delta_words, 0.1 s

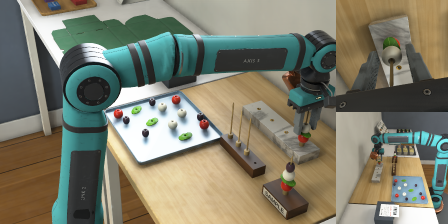R 364 742 1007, 0 100 0, -90 0 -45, 41. Camera 834, 0 57 82, 100 0 0

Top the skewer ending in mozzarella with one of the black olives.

R left 2 up 27
